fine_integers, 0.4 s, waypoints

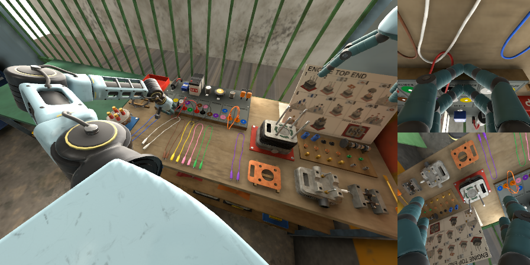R 546 -25 1228, 0 0 -100, 0 100 0, 112, tips 19 -66 131, 19 66 131, -19 66 131, -19 -66 131. L 404 547 854, 37 18 -91, -43 90 0, 0, tips 19 6 131, 19 -7 131, -19 -7 131, -19 6 131. Base. Head 43 54. Camera 105 52 1400, 43 40 -81, 68 -74 0
54624,-2523,122811,2,-31413,23,11170,1858,-6585,13116,1857,6569,13122,-1857,6569,13122,-1857,-6569,13121,40415,54676,85355,-6040,26568,1285,0,1857,620,13102,1857,-657,13108,-1857,-678,13056,-1857,603,13076,0,0,0,7439,9377

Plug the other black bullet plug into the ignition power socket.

54752,-2485,122760,2,-31394,41,11170,1858,-6583,13116,1857,6567,13122,-1857,6567,13122,-1857,-6567,13122,42577,50445,85156,-6034,26625,1241,0,1857,-1438,11844,1857,2386,11027,-1857,2279,11125,-1857,-2450,11040,4,-8,0,7436,9375
